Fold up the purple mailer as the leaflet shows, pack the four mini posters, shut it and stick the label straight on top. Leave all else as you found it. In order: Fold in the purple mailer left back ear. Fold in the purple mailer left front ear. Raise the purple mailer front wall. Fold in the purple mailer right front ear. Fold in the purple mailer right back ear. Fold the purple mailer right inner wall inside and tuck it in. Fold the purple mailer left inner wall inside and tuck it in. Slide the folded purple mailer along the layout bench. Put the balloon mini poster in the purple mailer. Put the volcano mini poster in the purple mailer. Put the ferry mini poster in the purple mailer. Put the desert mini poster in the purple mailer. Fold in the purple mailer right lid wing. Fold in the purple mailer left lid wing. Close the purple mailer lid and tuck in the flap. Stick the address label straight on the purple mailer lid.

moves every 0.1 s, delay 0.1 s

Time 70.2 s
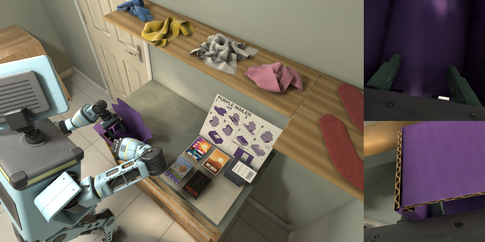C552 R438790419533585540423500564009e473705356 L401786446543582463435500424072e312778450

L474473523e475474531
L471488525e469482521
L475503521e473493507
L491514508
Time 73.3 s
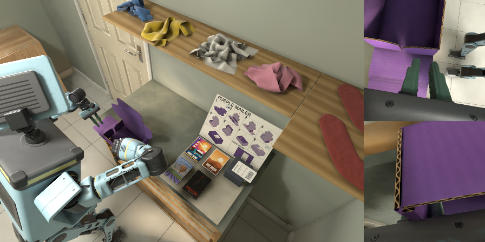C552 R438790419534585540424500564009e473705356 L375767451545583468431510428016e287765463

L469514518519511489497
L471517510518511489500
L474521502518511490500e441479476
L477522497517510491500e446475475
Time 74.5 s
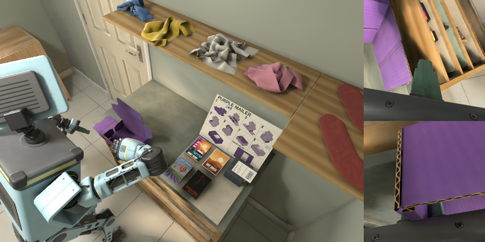C552 R438790419534585540424500564009e473705356 L349797456577564502436577504000e236758423

L520513508508506497500
L523502508503503499500
L520491506502502501500
L514480503502503502500
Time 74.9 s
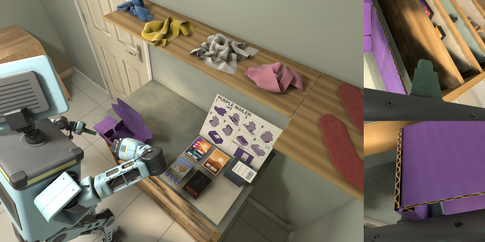C552 R438790419534585540424500564009e473705356 L357803459581559503442579520000e243764427

L509473499502503501500
L507470497501503501500
L508470495501503501500
L510470494502503501500
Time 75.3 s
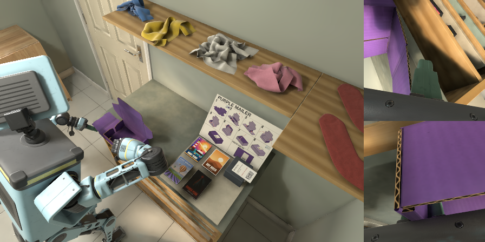C552 R438790419534585540424500566009e473705356 L362793459580560501441577524000e246764433

L512471492502503501500
L513472492502503501500
L515471495505503502500
L517469499508503503500
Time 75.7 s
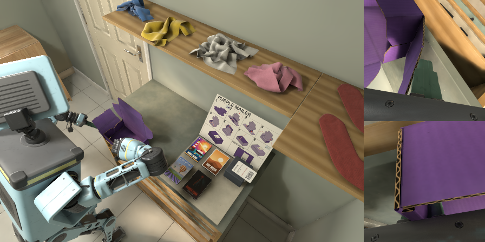C552 R438790419534585540424499565009e473705356 L367780456579562499441575529000e250764440

L520471502510503505500
L524476503512504506500
L529480503514505506500
L532483502515505506500
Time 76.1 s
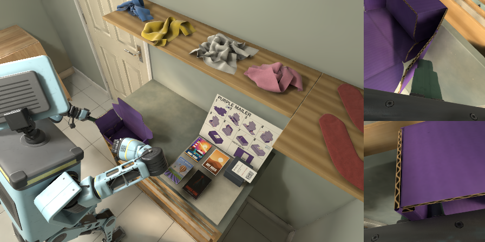C552 R438790419534585540424500565009e473705356 L375768456574567505438565543000e266765453

L534485499515505506500
L536489495514504507500
L531495492511503509500
L521501493510500512510
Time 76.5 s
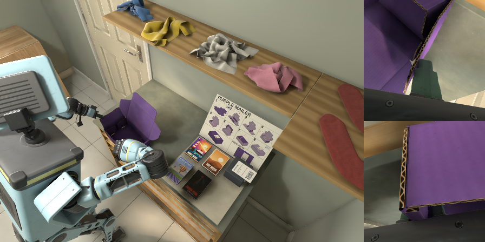C552 R439790418532586541425497566010e474705353 L388761457567572517435546560000e290765463

L511501495510498514508
L508502495509498514522e538486508
L505503497508498513500e529480511
L502505499508499512537e522478512
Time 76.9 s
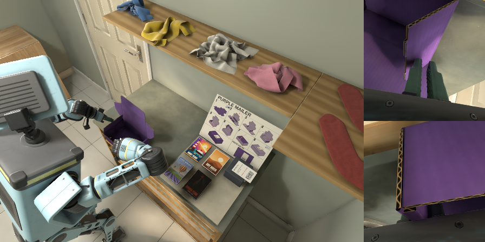C552 R439790418534585540424500565009e473705356 L395761454551581529427523565010e311761467

L501506500507499511500e518479511
L500507500506499510540e515481508
L500509501503499506534e506487506
L500512501500500502532e496494504
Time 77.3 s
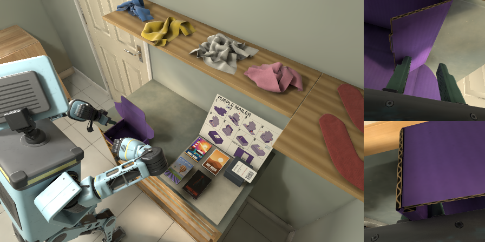C552 R439790418534585539424500565009e473705356 L395763454536584540424502565048e319751472

L500514500e493498503
L501514499e494498502
L503520497e497499501
R500502501 L505524496500500500496e499503498
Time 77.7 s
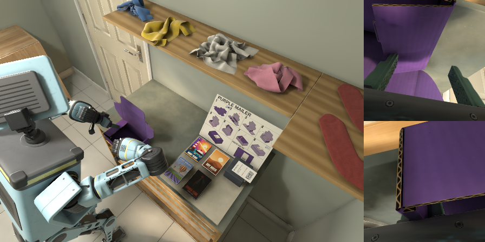C552 R439790419534585540424500565009e473705356 L395769454535585540424501565080e318750473

L503526498e497508496
L501525500500500501486e493509496
L499522501e493508496
L498519502500500500480e492507497
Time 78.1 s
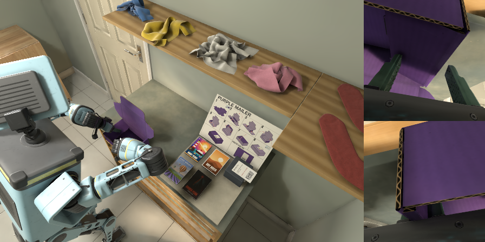C552 R438790419534585540424500565009e473705356 L397779453535585540424501565063e316752472

L499516501e495506498
L499511501500500501482
L499506501
L498504501499500500490
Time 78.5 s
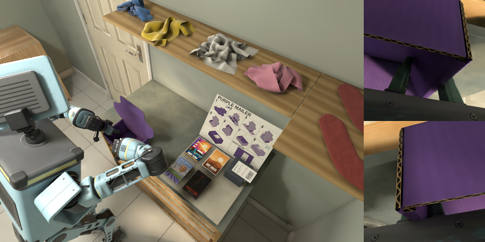C552 R438790419534585540424500564009e473705356 L396785454534585541423500564032e314754471

L497502502499500500490
L497501502500500500490
L497500502500500501490
L497499503500500501490
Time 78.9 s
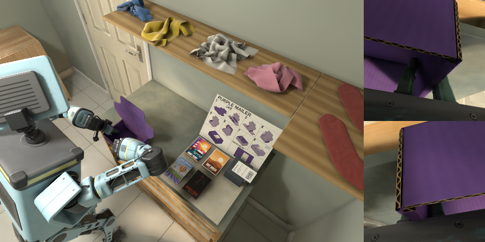C552 R438790419534586540424500565009e473705356 L395786454535585540424502564022e311754472

L498499502501500502490
L498499502501500502490
L499499502501500502491
L499500501501500502491
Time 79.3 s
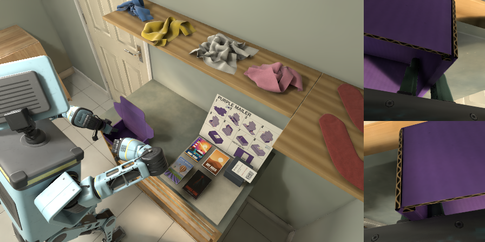C552 R438790419533585540424500564009e473705356 L394785455536585539424503564017e310754472

L500500501502500502492
L500500501501500502492
L500501501501500502492
hold
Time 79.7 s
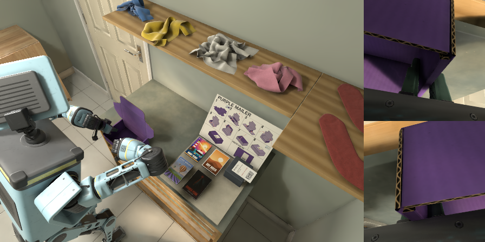C552 R438790419534585540424500565009e473705356 L394785455536585539424502564014e310754472

L500500500501500502494
L500500500501500501494
L501501500501500501494
L501501500501500501495
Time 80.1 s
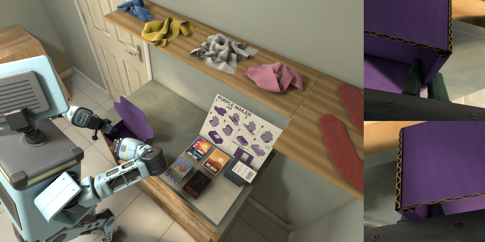C552 R438790419534585540424500565009e473705356 L394785455535585540424501564011e310754472

hold
hold
hold
L501505499500500500508
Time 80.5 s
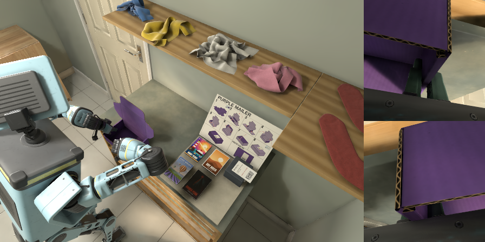C552 R438790419534585540424500565009e473705356 L394785455534585540424500565009e311754472

L501510499
L501515499
L501518499499500501508
L501516499
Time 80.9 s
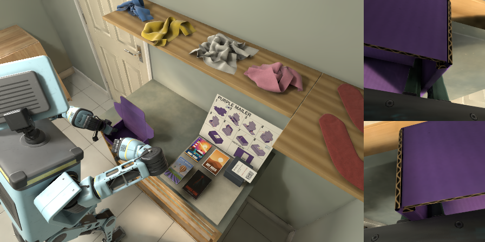C552 R438790418534586539424500565009e473705356 L394788455534585541423499564010e310755472

L501510499
L501509499
L501509499
L501510499
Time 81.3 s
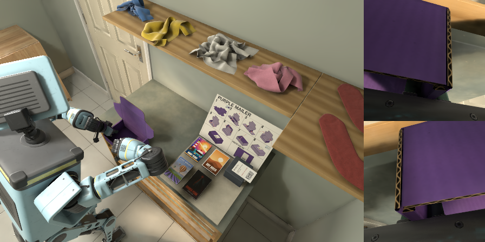C552 R438790418534586539424500565009e473705356 L394790455534585541424500565010e309756471

L502511499
hold
hold
L502505500
L502501500
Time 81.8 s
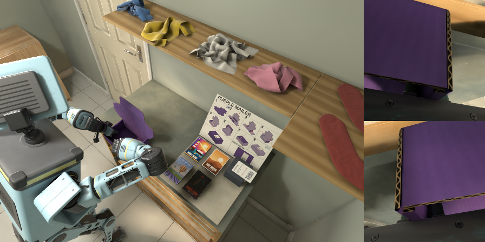C552 R438790418534585539424500565009e473705356 L394791455533585540424500565010e310756471

L502500500
L502500500
hold
hold
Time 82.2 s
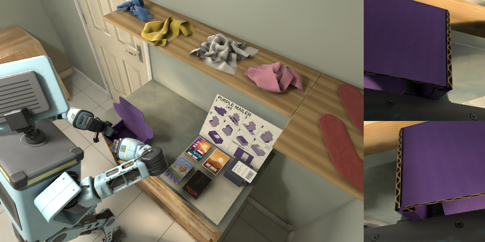C552 R438790418534585540424500565009e473705356 L394791455533585540424500565010e310756471

R504500502 L506498500500500499490e504496501
R509499502 L511497500
R516498502 L518496500
R521498501500500500500 L524497500
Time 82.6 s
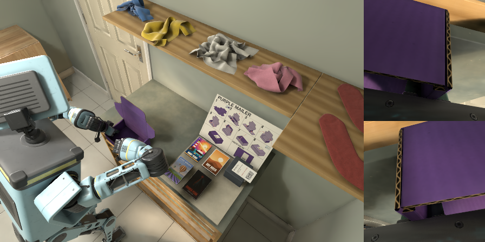C552 R442790419534585540424500565009e473704354 L397790455533585540424500565009e311755471

R527498501 L530497500
R531498502 L534498501
R535499503e508505477 L538498501
R537499503 L540498501
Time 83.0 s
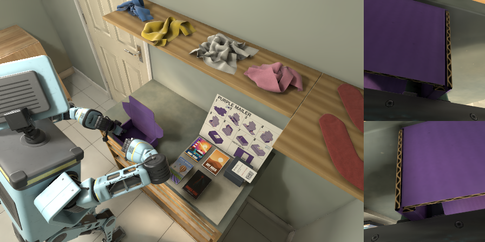C552 R455789419534585540424500565009e476703346 L410789456534585540424500565009e322755469

R538500502 L541498500
R537500502 L540499500e532492489
R535500503e503506486 L539499501
R533500503e503509487 L537499501
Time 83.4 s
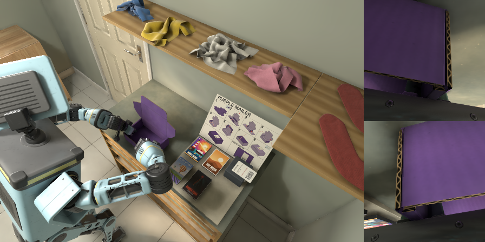C552 R472789420534585540424500565009e479704337 L427789457533585540424499565009e336753464

R528502502500501500500 L532501500
R523502502 L527501500
R516502503 L519501500500500498500
R509503502500500500523 L512503499500500498523
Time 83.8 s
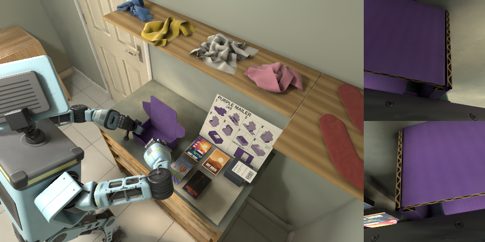C552 R484790420534585540424500565009e480707332 L440790458534585540424499565009e347750459

R504503502 L507502498
R502504501
hold
hold
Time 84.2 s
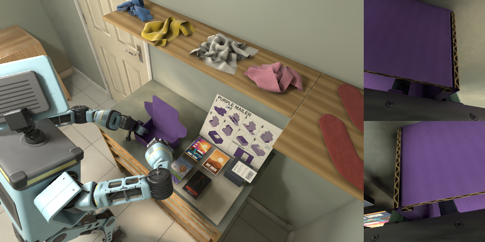C552 R485790421534585540424499565032e480707332 L442790457535585540424500566032e349750457

hold
R501502500 L499501501
R499498498 L498496499
R497492495 L495490496
R492481491 L492480491500500500500
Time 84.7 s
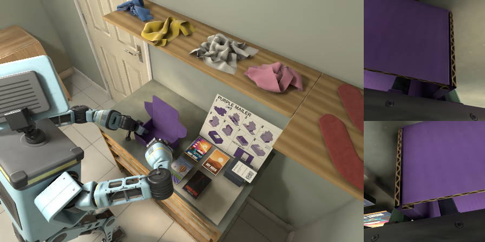C552 R485789420534585539424500565032e480707332 L441789457535585540424501565032e349750457

R489471487e500483485 L489472487
R486466484 L486466484
R485464483 L485464483e502488506
R487468485 L486468485e503488505
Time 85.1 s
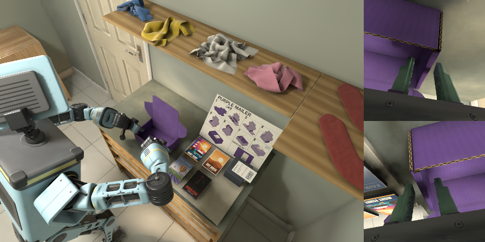C552 R480776414534585541424499565032e480701325 L436776451535585540424501565032e349747460

R490473487 L489473488
R492481492 L492482492
R495489495 L496489495
R498495498 L498495498
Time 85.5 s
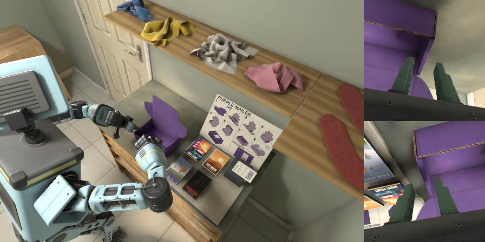C552 R476766409534585541424500565032e480696318 L431766446535585540424501565032e350743461

hold
hold
hold
R498501500499500500503 L496499502500501500500
R495500499498500501508 L491498504500502499497
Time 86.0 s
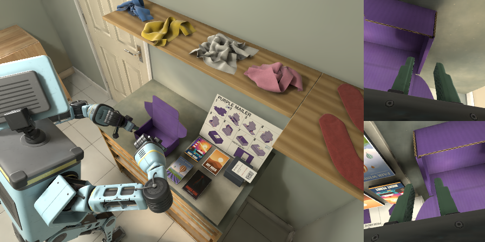C552 R475765409534585540424500565032e480695317 L431765445535585540424501565032e350743461

R491499499497500502500 L485496507499503499500
R488499499496500503509 L480494510499504499496
R483499498495500504500 L470491515498506498500
R479498497494500505512 L461490519497508497495e453500525
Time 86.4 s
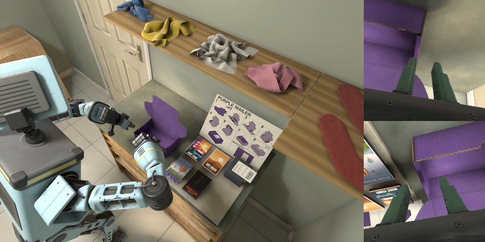C552 R472765408532587537424500565049e480694319 L425763448538585537427502569025e343744465

R475498497493500506500 L456488522498509497500
R472498497492500507512e498491516 L455487523498509497495
R471498497491500508500 L455487522497509497500
R471498497491500508512 L454487522497510497496
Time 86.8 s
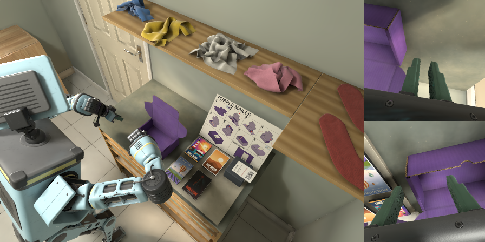C552 R461764407524593527424500565073e479691325 L407758457546584529437508577015e320743475

R471499496491499508500 L455489522497510497500
R471497496491499507512e495492518 L455487522497509496497
R471498496491500507500e495493519 L455487522497509497500
R473498497492500507507e496495516 L455487522497510497494
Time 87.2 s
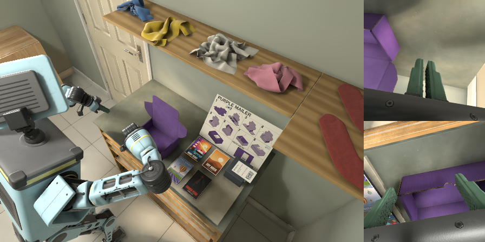C552 R448763405512598514424500564097e477688333 L386752467554582518450515585006e290739478

R477498497493500506500 L458487521498509497500
R481499498494500505504 L463489518498507497500
R486501498496500504500 L473493513498506498500
R491499499497500503500 L483495509499504499500
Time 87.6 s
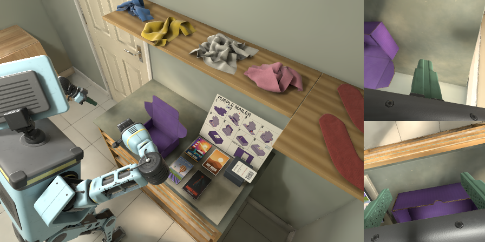C552 R437762404503600504424500564108e475687339 L368746476560580507462520590000e262729473

R494499499498500502500 L490497506499502499500
R495500499499500501500 L493498505
R497500500499500501500 L496499502500501500500
hold
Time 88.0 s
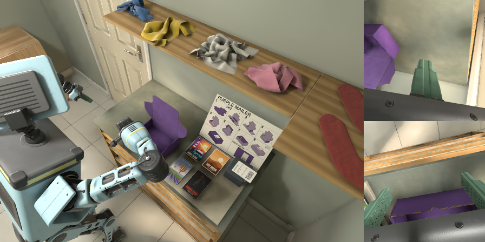C552 R434762403500600500424500565108e475687341 L362745479562579504466522592000e255723469

hold
hold
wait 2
R500500499 L499501500
hold
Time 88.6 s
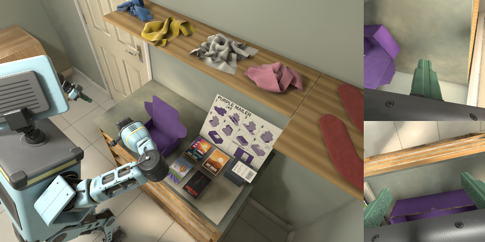C552 R434762404500600500424500564108e475687342 L362744479561579504467522592000e255723469

hold
hold
B500499500
B501496500
R500500499 B503491500
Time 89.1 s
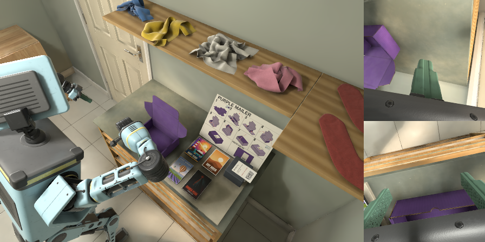C552 R434762403500600500424500565108e475687341 L362745479562579504467522592000e254723469

B505486500
B506481499
R501500500 B507477499
B509474500
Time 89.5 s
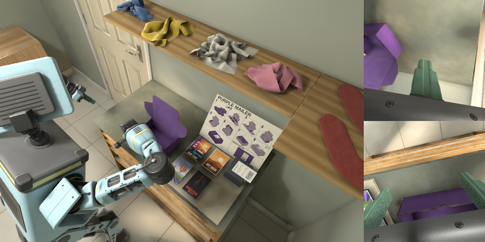C552 R441762400500600500424500565108e480687339 L368745476562579503467522592000e260723466

B510471500
B510468499
B511466499
L500499499 B512465499
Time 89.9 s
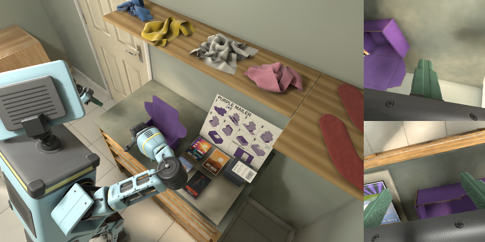C552 R454762395500600500424500565108e493687334 L382745471562579503467522592000e272723461

B512464500
B512463500
B512463499
B511465499
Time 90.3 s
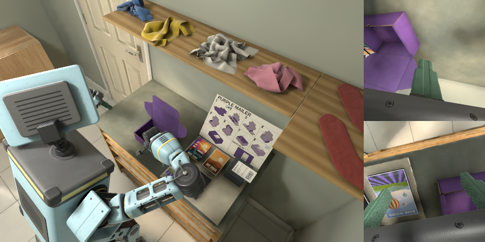C552 R469762388500600500424500565108e508687327 L397745464562579503468522592000e288723455

B511467499
B510468500
B509471500
B508474499
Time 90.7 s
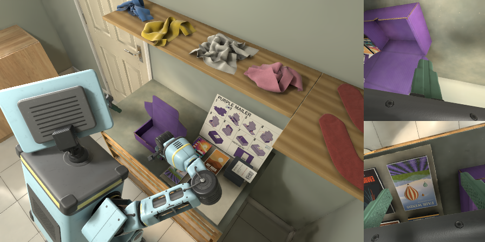C552 R484762382500600500424500565108e523687320 L412745458561579503468522592000e303723449

B507478499
B506482500
B505487500
B503492500
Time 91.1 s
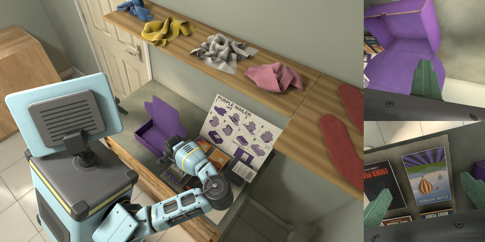C552 R493762378500600500424500565108e533687316 L421745454561579503468521592000e313723445

B501496500
hold
hold
hold
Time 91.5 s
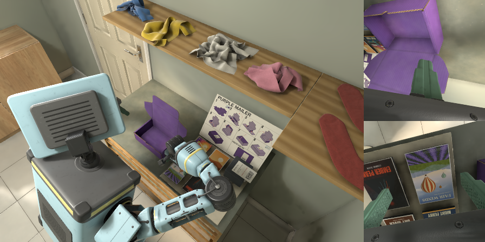C552 R494762377500600500424500565108e535687315 L422745453561579503468521592000e315723444

hold
hold
hold
hold
R501507503
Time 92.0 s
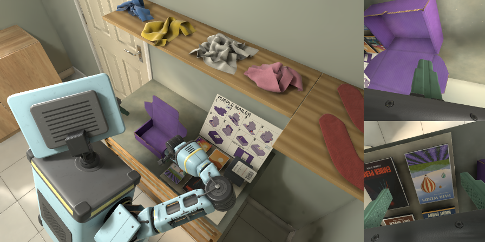C552 R494762377500600500424500565108e535687315 L423745454562579503468522592000e315723444

R502515507
R504524511
R505531514500501500500
R504534513
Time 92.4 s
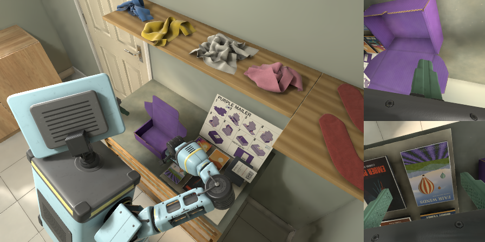C552 R495768380500600500424500565108e535690318 L422745454561579503468521592000e315723444

R503533511e497515516
R502529507
R501524503
R501518500
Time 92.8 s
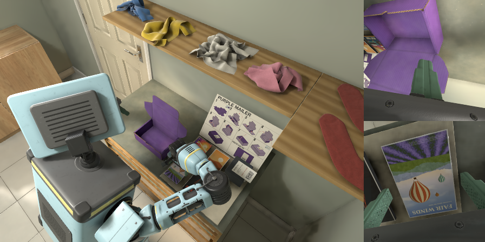C552 R497782385499600499425500566108e534698325 L422745454561579503468521592000e315723444

R500513500
R500507500
hold
hold
